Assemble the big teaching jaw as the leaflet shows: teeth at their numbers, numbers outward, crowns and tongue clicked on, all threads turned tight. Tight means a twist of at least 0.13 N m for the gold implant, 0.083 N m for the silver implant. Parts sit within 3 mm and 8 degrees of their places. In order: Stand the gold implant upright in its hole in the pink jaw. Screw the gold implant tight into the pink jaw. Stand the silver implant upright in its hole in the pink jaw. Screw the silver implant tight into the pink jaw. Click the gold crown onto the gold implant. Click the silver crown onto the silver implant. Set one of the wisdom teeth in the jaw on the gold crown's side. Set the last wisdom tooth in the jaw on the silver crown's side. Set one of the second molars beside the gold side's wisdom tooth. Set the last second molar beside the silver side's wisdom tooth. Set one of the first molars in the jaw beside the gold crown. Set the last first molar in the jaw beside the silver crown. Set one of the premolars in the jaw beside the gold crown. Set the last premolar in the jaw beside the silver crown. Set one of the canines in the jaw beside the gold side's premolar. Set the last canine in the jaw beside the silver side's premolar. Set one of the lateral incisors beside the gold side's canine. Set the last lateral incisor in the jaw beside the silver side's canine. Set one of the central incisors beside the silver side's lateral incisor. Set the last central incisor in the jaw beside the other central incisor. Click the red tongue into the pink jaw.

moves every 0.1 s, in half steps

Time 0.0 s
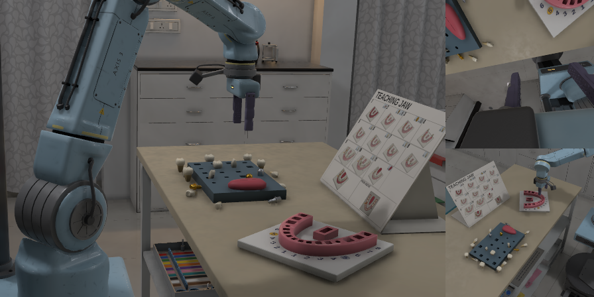C512 R510561591500600500529500404072e464487528

hold
B500503500
B500510500
B500520500
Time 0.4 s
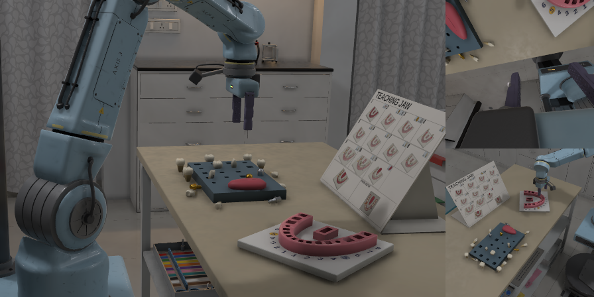C512 R510561593500600500529500404072e463487529

B500531500
B500540500
B500548500
B500554500
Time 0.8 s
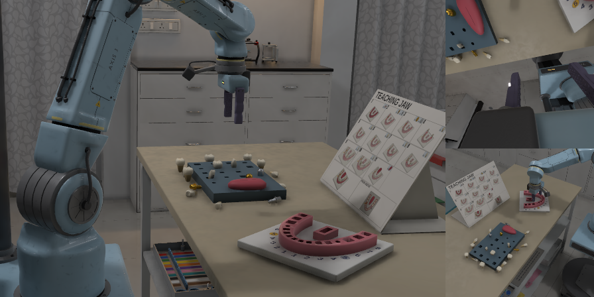C512 R504561611500600500529500404072e459487545

B500559500
B500562500
B500565500
B500565500
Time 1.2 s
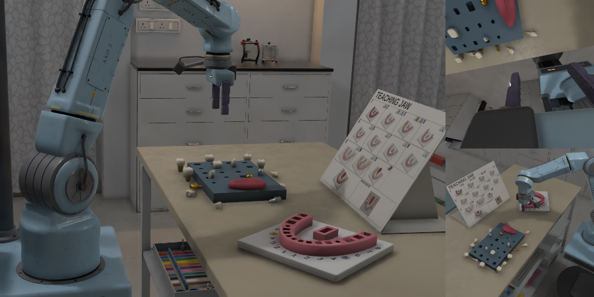C512 R497561638500600500529500404072e451487571

B500564500
B500560500
B500557500
B499550500
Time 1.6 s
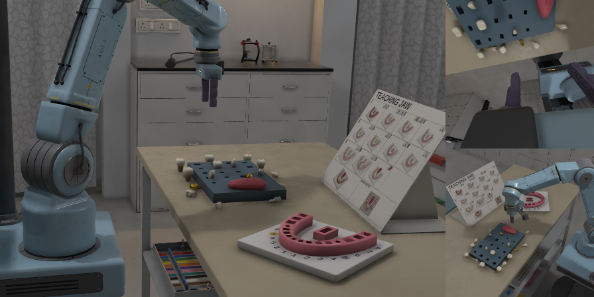C512 R489561663500600499529499404072e444487597

B499543500
B500536500
B501527500
B500517500
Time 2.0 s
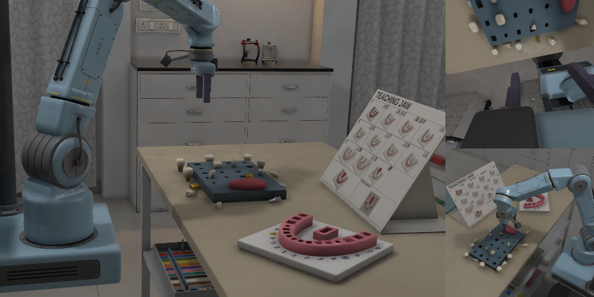C512 R485561677500600499529499404072e439487613

hold
hold
hold
hold
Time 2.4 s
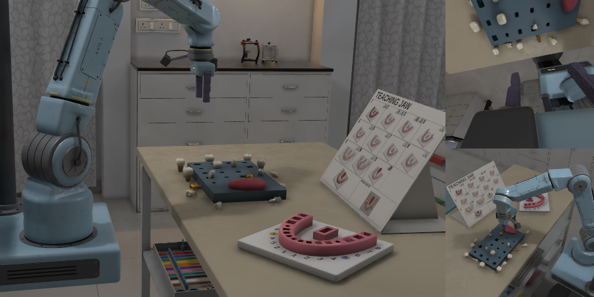C512 R485561677500600500529500404072e439487614

hold
hold
R499510496500498500500
R498522491500494500497
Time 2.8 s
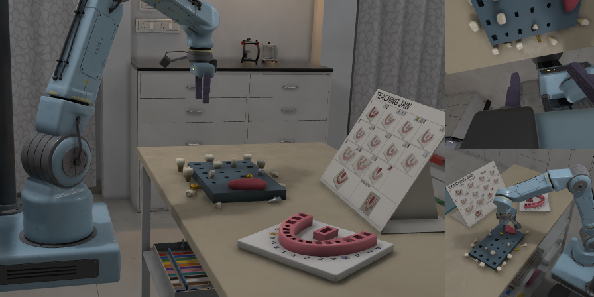C512 R485562676500600500530500405072e439487614

R499542483500490500500
R498560476500488500490
R495578470500484500500
R494590465500478500487
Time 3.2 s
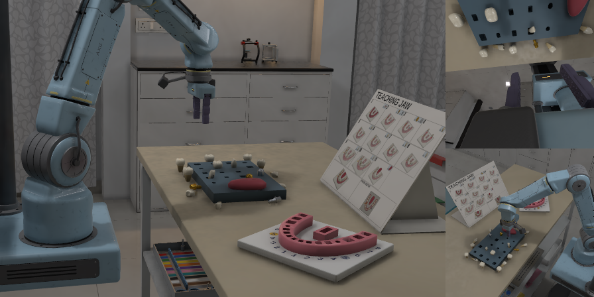C512 R484577671500600500540500408059e440487614

R495594463500478500500
R495596460502478499483
R495594463502480499500
R495582470500484500485
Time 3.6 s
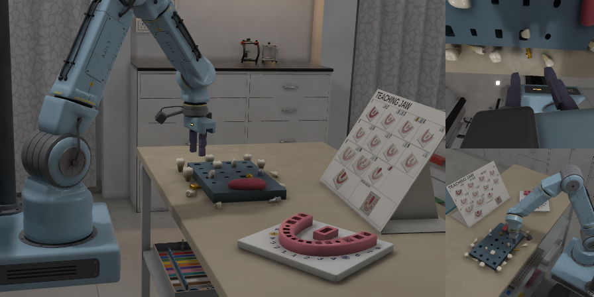C512 R483598662500600500554500416035e445489616

R496568480499488498500
R498552486499492498494
R499534493500496500500
R500518497
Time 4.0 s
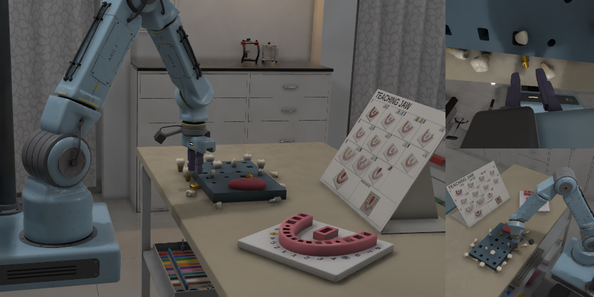C512 R483608660500600500559500419025e450493620

R500508500
hold
hold
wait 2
R500506500
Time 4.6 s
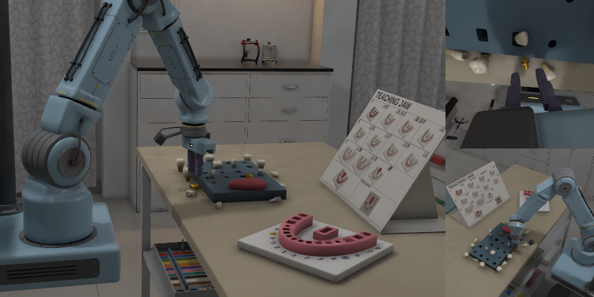C512 R483608660500600500559500419025e451493621

R500514500
R500526500
R502534499500498500500
R502536499
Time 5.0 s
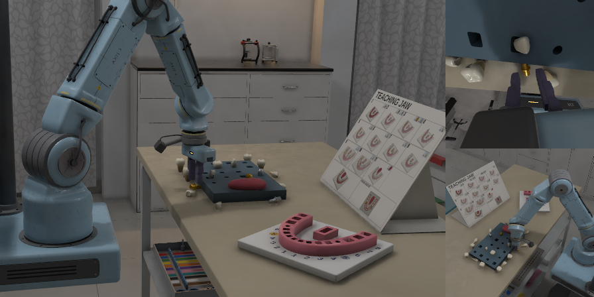C512 R483614660500600500560500420025e453496623

R500534500
R500524500
R500514500
R502506499
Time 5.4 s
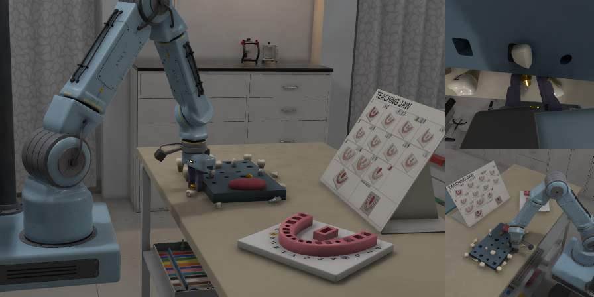C512 R483619660500600500560500420025e456498626

R502502499
hold
R502500499500500500487
hold
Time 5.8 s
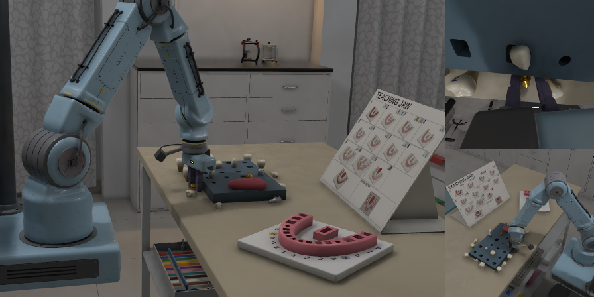C512 R483619659500600500559500420017e456499626

hold
R500500500500500500493
hold
hold
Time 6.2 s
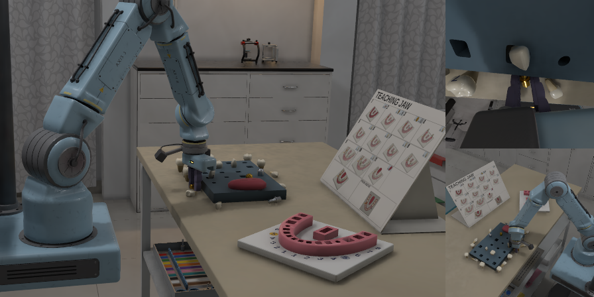C512 R483619659500600500559500420015e456499626

R500500500500500500504
hold
hold
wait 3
R500492500
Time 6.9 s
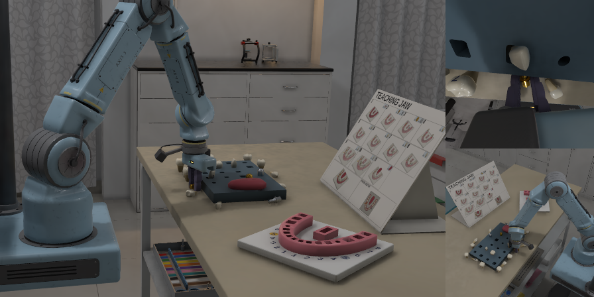C512 R483619659500600500559500420015e456499626

R500484500
R500472500
R502462499
R505454493500494500500
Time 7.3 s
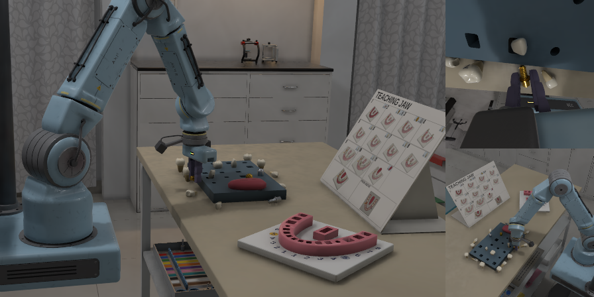C512 R484612659500600500560500420015e454496623

R513452484500488500500
R525460471500476500500
R535470457500464500500
R546482446500454500500
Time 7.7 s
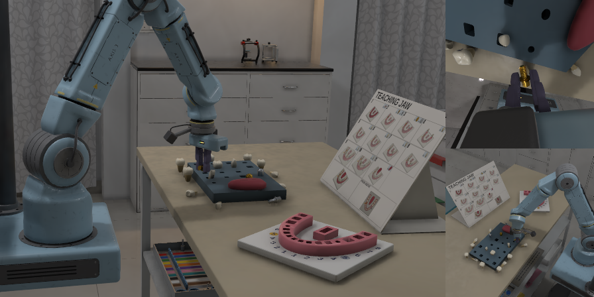C512 R490604652500600500576500435015e453492614

R553492436500446500500
R557498431499442498500
R557502431499442498500
R555510432500444500500
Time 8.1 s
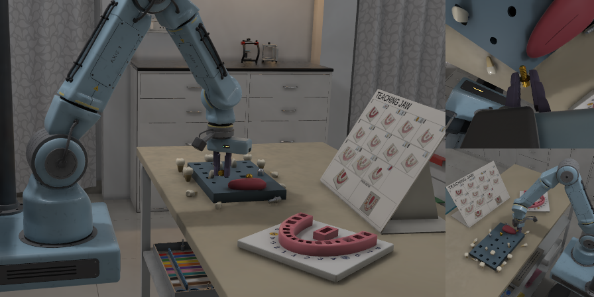C512 R502604637500600500596500473015e459492604

R552520438500446500500
R544536447500454500500
R536546456500462500500
R527550470500474500500
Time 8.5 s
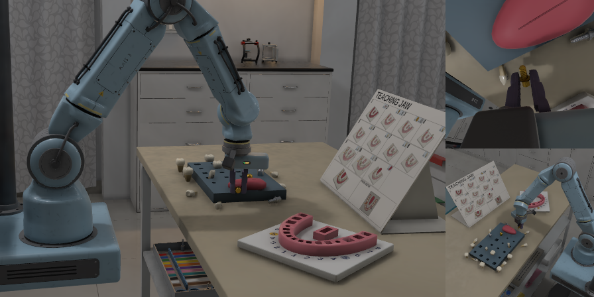C512 R511612627499600500600501505015e470496597

R516548481499484498500
R508536491499492498500
R503520495
hold
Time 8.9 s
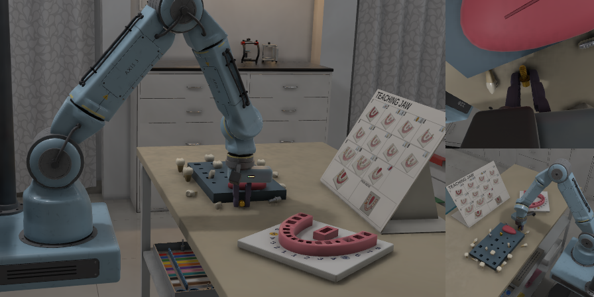C512 R513619625500600500599500510015e476500597

R500502500500498500500
hold
hold
R497500500500500500510
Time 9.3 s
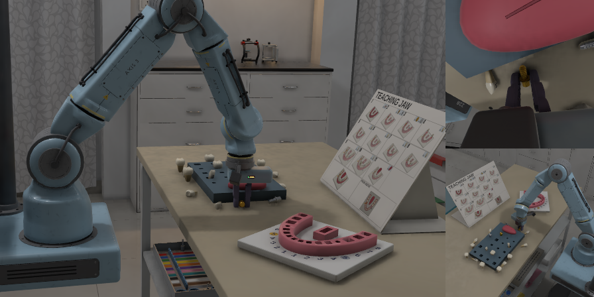C512 R513619625500600500599500511015e476501597

R496500501500500500507
hold
hold
hold
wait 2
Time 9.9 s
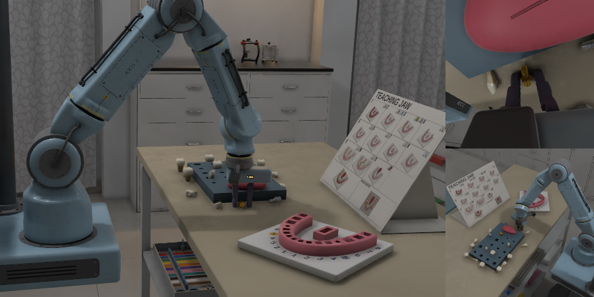C512 R512619625500600500599500511022e476500597

R500492500
R500484500
R500472500502502499500
R502464499503506500500
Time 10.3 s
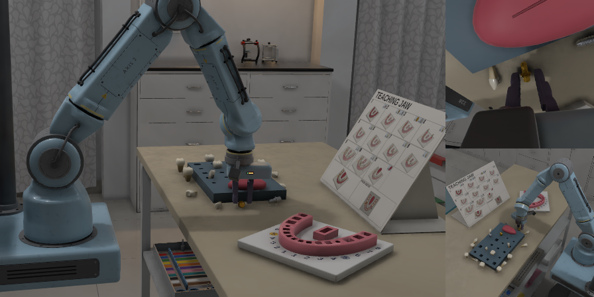C512 R513615625500600500599500511022e474498596

R500464497504516502500
R502468496508526504500
R503478495514540504500
R504490492515550506500
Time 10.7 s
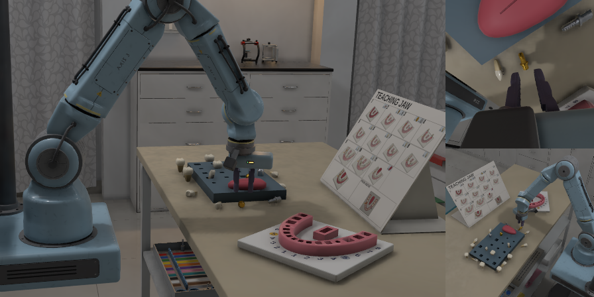C512 R513609624499600507600501491022e470495592

R504498492518556509500
R504500492519558510500
R504502489519560513500
R505502490517560514500
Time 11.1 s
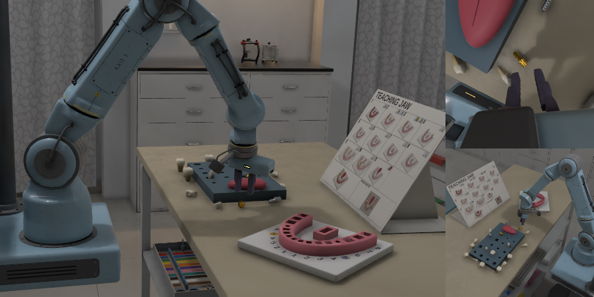C512 R514608622497598521586513450022e470495586

R505500490517558517500
R504500492518558519500
R504500492518556521500
R504500492517554523500
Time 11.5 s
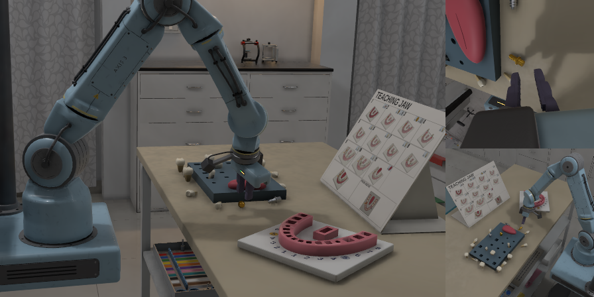C512 R515609620496594535554531422022e472496580

R504500489516556525500
R504500489518554527500
R505500490517552530500
R504500492516552531500
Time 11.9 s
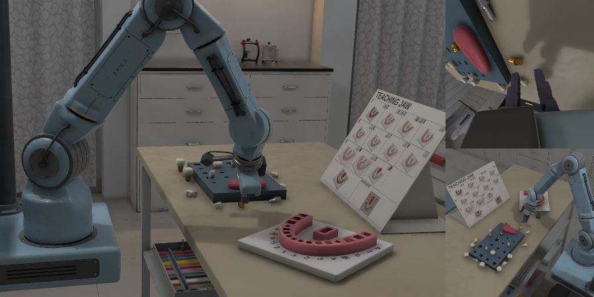C512 R515609618494588548511548413022e474498574

R504500492517552533500
R504500489516548534500
R504500489515548537500
R504500492515548537497
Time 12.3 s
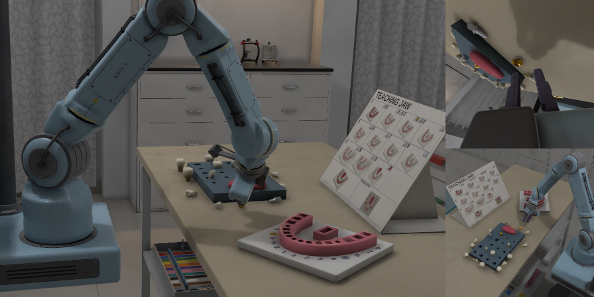C512 R516608616493580560464554424022e476500570

R504500489515546540497
R504500489516542541500
R505498490515542542500
R504498489515542545500
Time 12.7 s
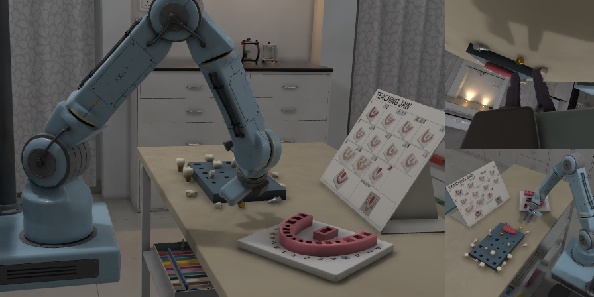C512 R517608614492570571426544448019e479503567

R505500490516540547500
R505500490516538547500
R503502495513532544500
R502506499512528539500
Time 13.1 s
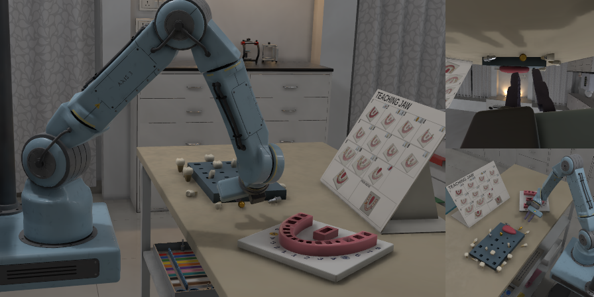C512 R518608612491559580404517477019e483507565

R501510504509520529500
R500512506505514522500
R499510508503508513500
R499510508
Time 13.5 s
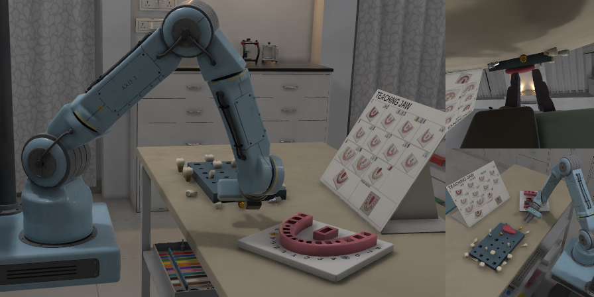C512 R518610613491553584401500489019e486510564

hold
hold
R500500500
hold
hold
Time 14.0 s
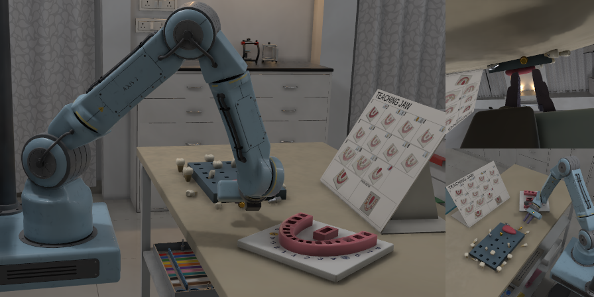C512 R518611614491553584401500489019e487511565

R501502504
R499504508
R497510515
R495514522
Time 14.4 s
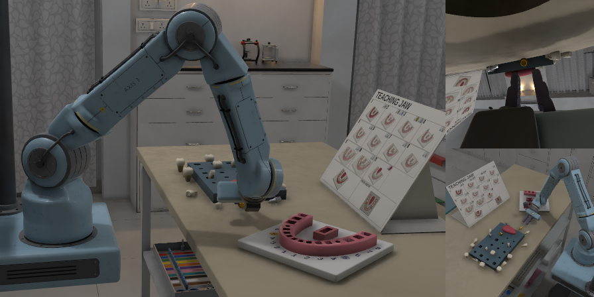C512 R518613616491553584401500489019e488512565

R496516527
R498516525
R498514523
R497512521
